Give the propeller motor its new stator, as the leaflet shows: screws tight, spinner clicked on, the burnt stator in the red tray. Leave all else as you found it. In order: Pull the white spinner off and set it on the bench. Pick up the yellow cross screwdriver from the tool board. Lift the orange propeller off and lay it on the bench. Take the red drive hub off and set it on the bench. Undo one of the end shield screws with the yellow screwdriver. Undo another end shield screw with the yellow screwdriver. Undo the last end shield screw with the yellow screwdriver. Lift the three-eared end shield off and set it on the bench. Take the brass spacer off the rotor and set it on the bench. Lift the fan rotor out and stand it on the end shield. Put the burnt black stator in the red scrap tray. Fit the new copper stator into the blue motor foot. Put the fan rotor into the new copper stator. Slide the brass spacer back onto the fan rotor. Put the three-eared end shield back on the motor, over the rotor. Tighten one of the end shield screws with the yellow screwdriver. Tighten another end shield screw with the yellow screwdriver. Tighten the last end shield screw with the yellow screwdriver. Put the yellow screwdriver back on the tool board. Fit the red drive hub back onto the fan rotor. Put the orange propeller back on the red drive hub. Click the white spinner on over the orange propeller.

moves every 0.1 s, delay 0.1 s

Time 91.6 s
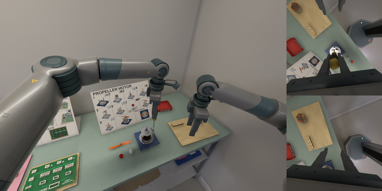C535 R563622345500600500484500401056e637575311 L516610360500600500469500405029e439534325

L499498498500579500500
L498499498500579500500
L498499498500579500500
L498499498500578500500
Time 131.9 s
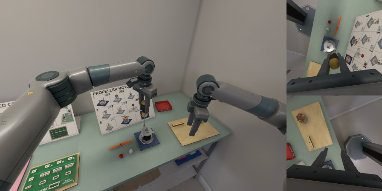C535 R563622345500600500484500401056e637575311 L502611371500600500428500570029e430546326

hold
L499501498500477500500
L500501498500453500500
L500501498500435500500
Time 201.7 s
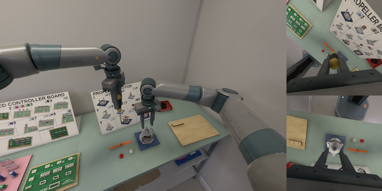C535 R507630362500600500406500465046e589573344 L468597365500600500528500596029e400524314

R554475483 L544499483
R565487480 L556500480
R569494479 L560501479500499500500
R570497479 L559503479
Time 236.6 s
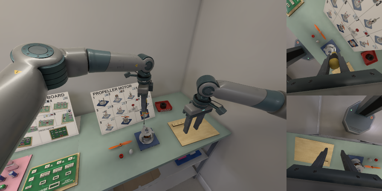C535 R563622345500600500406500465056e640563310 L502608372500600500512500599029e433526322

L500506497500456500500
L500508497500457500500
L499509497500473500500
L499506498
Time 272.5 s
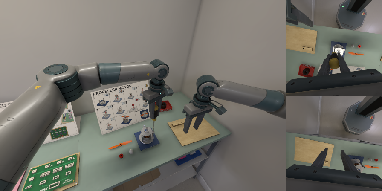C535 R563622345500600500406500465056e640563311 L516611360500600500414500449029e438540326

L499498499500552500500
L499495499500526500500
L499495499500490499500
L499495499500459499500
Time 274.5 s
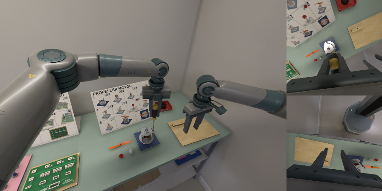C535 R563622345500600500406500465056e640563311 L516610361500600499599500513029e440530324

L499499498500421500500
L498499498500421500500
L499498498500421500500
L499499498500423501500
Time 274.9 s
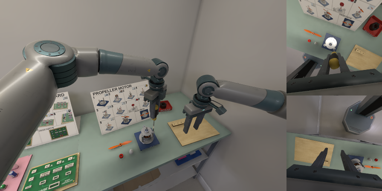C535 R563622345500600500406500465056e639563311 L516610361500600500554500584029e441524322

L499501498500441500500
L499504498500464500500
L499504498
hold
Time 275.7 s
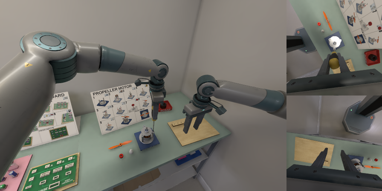C535 R563622345500600500406500465056e639563311 L516611360500600500493500600029e443520321

L499501499500549500500
L499502499500569500500
L499502500500576500500
L499502500500579500500
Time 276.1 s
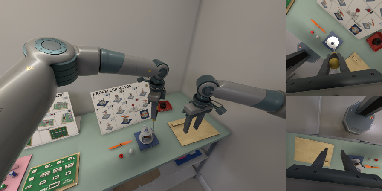C535 R563622345500600500406500465056e639563311 L516611360500600500542500591029e442523322

L499501500500579499500
L499501500500580499500
L499501499500580499500e497516504
L499501499501580499500
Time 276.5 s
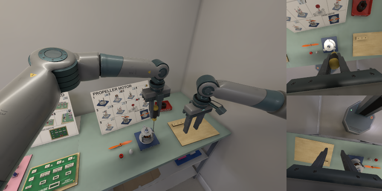C535 R563622345500600500406500465056e639563311 L516611361500600499596501527029e441529324

L499501499501580499500
L499501499501580500500
L500501499500580500500
L500501499500580500500
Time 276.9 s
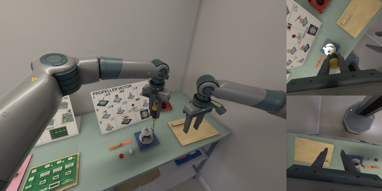C535 R563622345500600500406500465056e639563311 L516611361499600500582500443029e440532324

L499501499500580499500
L499501499500580499500
L499501499500579499500
L499501499500578499500
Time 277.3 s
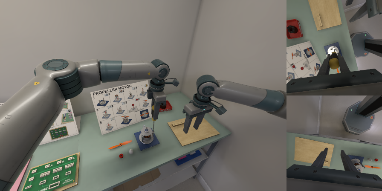C535 R563622345500600500406500465056e639563311 L516611360499600500509500400029e439537325

L499501498500578499500
L499501498500577499500
L499501498500577499500
L499501498500576499500
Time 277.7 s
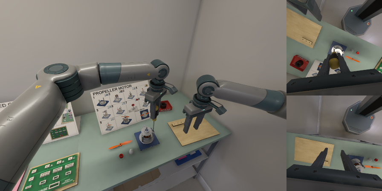C535 R563622345500600500406500465056e640563311 L516611360499600500431500427029e438540326

L499501499500575500500e500509501
L499499499500560500500
L499496499
L499494499500501500500
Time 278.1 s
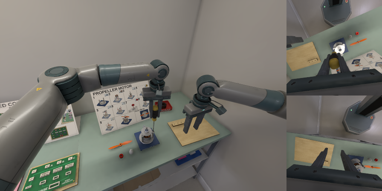C535 R563622345500600500406500465056e640563311 L516611360500600500400500494029e438542326

L499494499500467499500
L499496498501443499500
L499498498500431500500
L499498499500427500500e505491499
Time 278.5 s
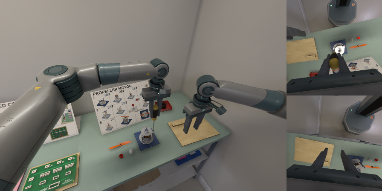C535 R563622345500600500406500465056e639563311 L516610360500600500408500461029e437541326

L500498499500426500500
L500498499500425500500
L500499499500424500500
L499499499500422499500
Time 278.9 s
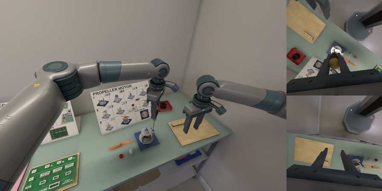C535 R563622345500600500406500465056e639563311 L516610360499600500466500406029e438538325

L499499499501422500500
L498499499501421500500
L499498499500422500500e506489498
L499498499500421500500
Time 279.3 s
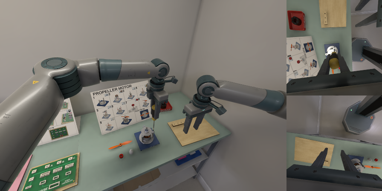C535 R563622345500600500406500465056e640563311 L516610360500600500549500413029e439535325

L499498499500421500500
L498499499500421500500
L498499499501421500500
L498499499501422500500
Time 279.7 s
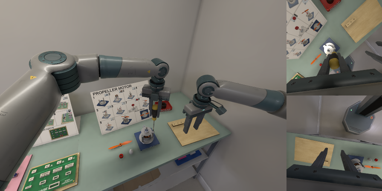C535 R563622345500600500406500465056e639563311 L516610361500600499598500482029e440531324

L499498498500422500500
L499498498500421500500e508483495
L499498498500421500500
L498499498500421500500
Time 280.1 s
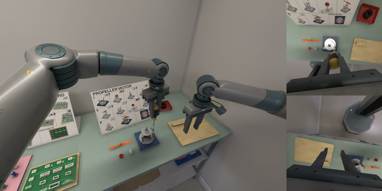C535 R563622345500600500406500465056e640563311 L516610361500600500577500564029e441526323

L498499498500421500500
L498500498500432500500
L499503498500455500500
L499504498
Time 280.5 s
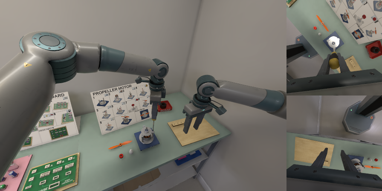C535 R563622345500600500406500465056e639563311 L515610360500600500506500600029e443520321

L499504498
hold
hold
L499501499
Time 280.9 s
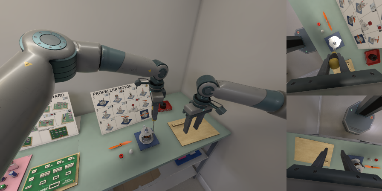C535 R563622345500600500406500465056e639563311 L516611360501600500494500600029e444519320

hold
L499501499500503500500
L499501499500522500500
L499501499500545500500
L499501499500565500500
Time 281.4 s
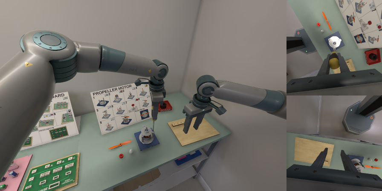C535 R563622345500600500406500465056e639564311 L516611361500600500499500600029e443520321

L499501499500574500500
L499501499500578500500
L499501499500579500500
L499501499500580499500
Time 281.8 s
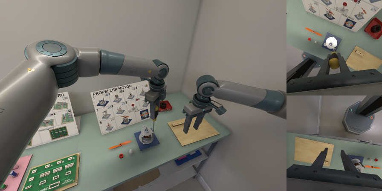C535 R563622345500600500406500465056e639563311 L516611360500600499567501574029e442525322

L499501500500580499500
L499501500500580499500
L499501499500580499500
L499501499501580499500
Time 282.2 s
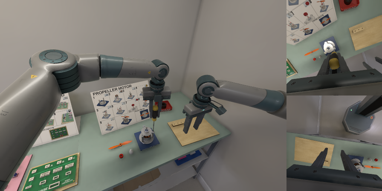C535 R563622345500600500406500465056e639563311 L516611361499600499600501497029e440531324

L499501499501580499500
L500501499501580500500e498513502
L500501499500580500500
L500501499500580500500
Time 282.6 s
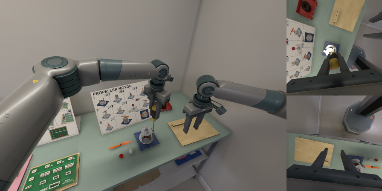C535 R563622345500600500406500465056e640563311 L516611360499600500561500421029e439535325

L499501499500580500500
L499501499500579499500
L499501499500577499500
L499501498500576499500
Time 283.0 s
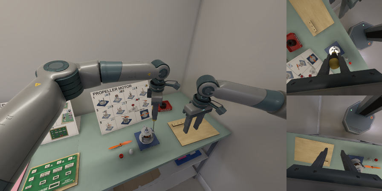C535 R563622345500600500406500465056e639563311 L516611360499600500479500402029e439538326

L499501498500576499500
L499501498500576499500
L499501499500576500500
L499499499500562500500
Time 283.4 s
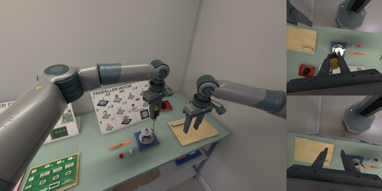C535 R563622345500600500406500465056e640563311 L516611360499600500414500450029e438541326

L499496499500539500500
L499494499500505499500e501498500
L499494499500470499500e501493499
L499496498500445499500
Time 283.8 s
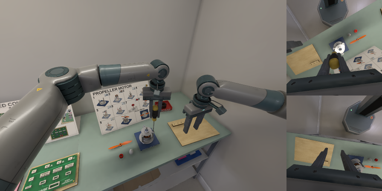C535 R563622345500600500406500465056e639563310 L516611360500600500400500498029e438542326

L499498498500432500500
L499498499500427500500
L500498499500425500500
L500499499500423500500
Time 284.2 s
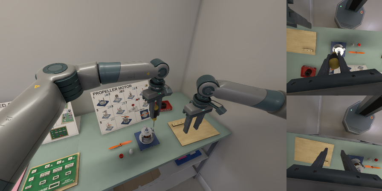C535 R563622345500600500406500465056e640563311 L516610360500600500422500437029e438539326

L499499499500422500500
L499498499501421500500
L499498499501421500500
L499498499501421500500e505489498
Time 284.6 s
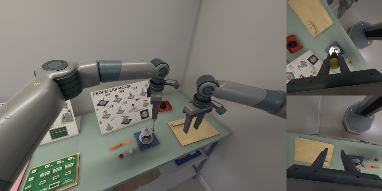C535 R563622345500600500406500465056e639563311 L516610360500600500497500400029e439537325

L499499499500422499500
L498499499500422500500
L498499499500421500500
L498499499500421500500
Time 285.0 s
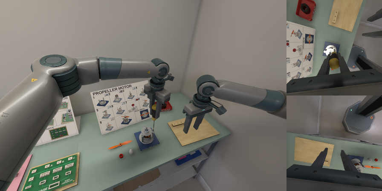C535 R563622345500600500406500465056e639563311 L516610361500600500575500433029e439533324

L499498499501421500500e505485496
L499498498500421500500
L499498498500421500500
L498498498500421500500
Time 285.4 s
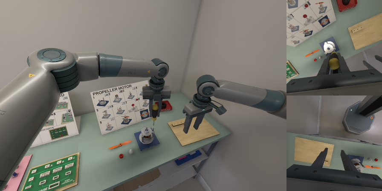C535 R563622345500600500406500465056e639563311 L516610361500600500599500515029e440528323

L498499498500421500500
L499499498500422500500
L499499498500422500500e512482494
L499500498500432500500
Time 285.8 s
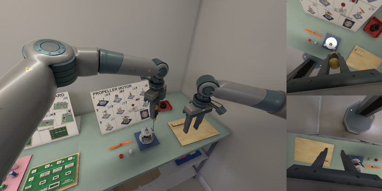C535 R563622345500600500406500465056e639563311 L516610360500600500552500585029e442523322

L499503498500455500500
L499505498500477500500
hold
hold
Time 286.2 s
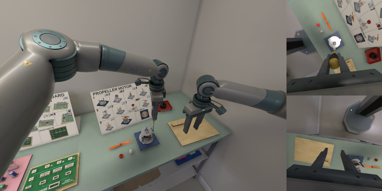C535 R563622345500600500406500465056e639563311 L516611360500600500496500600029e444519320

hold
hold
L499501499500524500500
L499501499500549500500
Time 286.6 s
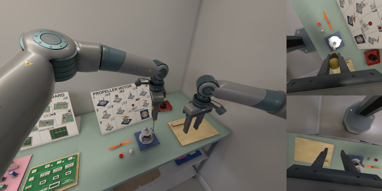C535 R563622345500600500406500465056e639564311 L516611360500600500493500600029e444519320

L498501499500568500500
L498501500500576500500
L498501500500579500500
L499501500500580500500
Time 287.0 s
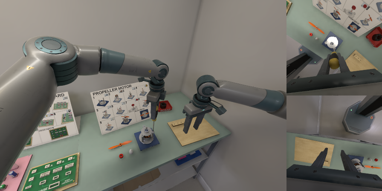C535 R563622345500600500406500465056e639563311 L516611360500600499551500586029e442523322

L499501499500580500500
L499501499500580499500
L499501499500580499500
L499501499500580499500
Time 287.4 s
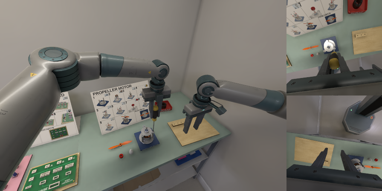C535 R563622345500600500406500465056e639563311 L516611360499600499599501516029e441529324

L499501499500580499500
L499501499500580499500
L499501499500580499500
L499501499500580499500e498512502
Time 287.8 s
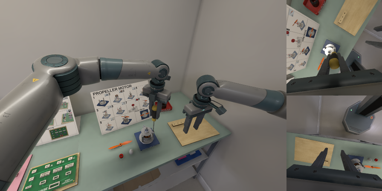C535 R563622345500600500406500465056e639563311 L516611360499600499576500435029e439534325

L499501499500580499500
L500501498500580499500
L500501498501579500500
L499501498500578499500
